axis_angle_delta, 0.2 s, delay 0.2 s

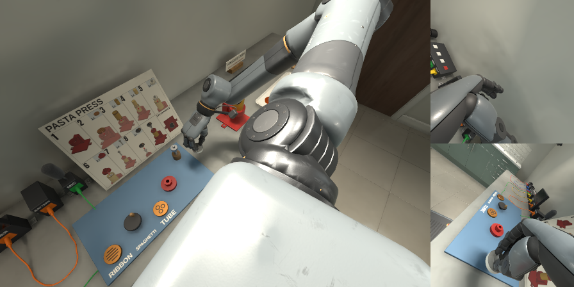R 357 -335 128, 1 0 -100, 25 97 1, 7, tips 17 34 124, 24 58 125, 6 58 124, -14 43 56. L 475 281 495, 50 -87 4, -82 -45 36, 96, tips 17 13 122, 29 -106 124, 6 -107 125, -18 -107 121. Base. Head -56 55. Camera 90 -60 679, 32 -47 -82, -83 -56 0

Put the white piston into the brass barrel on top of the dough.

right position: 0.0 -8.7 4.9; rotation: -0.02 0.03 1.00 8.5; gripper: 0.0; thumb: 0.2 1.1 -0.3; index: -0.1 -0.8 -0.3; middle: 0.0 -0.4 -0.1; ring: 0.0 0.0 0.0
left position: 0.0 0.0 0.0
base: 0.0 0.0 0.0
head: 0.1 -0.1
